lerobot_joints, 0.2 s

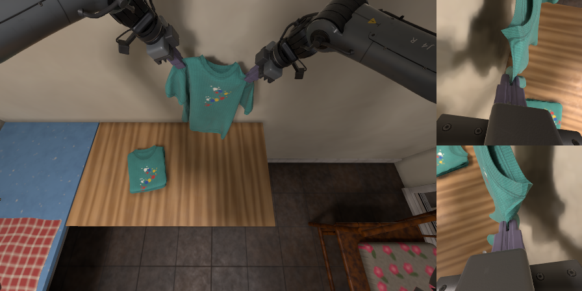R joints 109 30 -112 75 -46 26 61, 670 -107 491, 26 49 -83, 97 -13 23, 2. L joints 119 22 -117 69 -58 30 59, 671 120 549, 26 -31 -91, -97 -8 -25, 3. Torso joints 756. Base. Head 0 66. Camera 220 0 926, 41 0 -91, 0 -100 0
{"right_j1.pos": 109.1, "right_j2.pos": 29.6, "right_j3.pos": -112.1, "right_j4.pos": 74.9, "right_j5.pos": -46.4, "right_j6.pos": 26.4, "right_j7.pos": 61.4, "right_grip.pos": 3, "left_j1.pos": 118.7, "left_j2.pos": 21.7, "left_j3.pos": -117.1, "left_j4.pos": 69.3, "left_j5.pos": -57.6, "left_j6.pos": 30.4, "left_j7.pos": 59.0, "left_grip.pos": 3, "t1.pos": 756.2, "forward.pos": 0.0, "left.pos": 0.0, "turn_left.pos": 0.0, "pan.pos": 0.0, "tilt.pos": 65.9}

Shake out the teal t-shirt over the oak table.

{"right_j1.pos": 105.7, "right_j2.pos": 34.4, "right_j3.pos": -109.0, "right_j4.pos": 78.2, "right_j5.pos": -43.0, "right_j6.pos": 28.3, "right_j7.pos": 62.0, "right_grip.pos": 0, "left_j1.pos": 119.6, "left_j2.pos": 23.2, "left_j3.pos": -115.2, "left_j4.pos": 71.2, "left_j5.pos": -58.9, "left_j6.pos": 32.5, "left_j7.pos": 60.1, "left_grip.pos": 0, "t1.pos": 756.3, "forward.pos": -0.1, "left.pos": 0.0, "turn_left.pos": 0.0, "pan.pos": -0.1, "tilt.pos": 65.9}
